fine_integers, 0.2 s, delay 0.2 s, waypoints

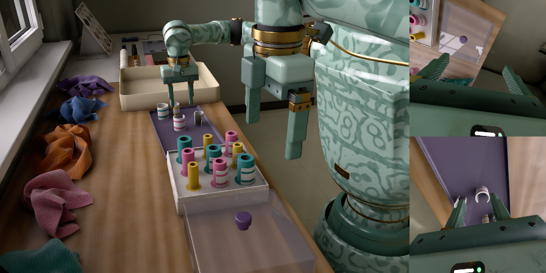R 492 -395 113, -1 0 -100, 100 -10 -1, 50. L 528 229 309, 0 0 -100, 0 100 0, 110. Base. Camera 774 638 552, -29 -83 -47, -94 34 -2
49202,-39478,11294,-23231,-21082,160,5003,52762,22862,30902,16,-31415,17,11000,0,0,0

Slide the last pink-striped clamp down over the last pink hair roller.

49590,-42260,7724,-25645,-18244,210,5003,52761,22859,30890,16,-31418,8,11000,31,50,-2
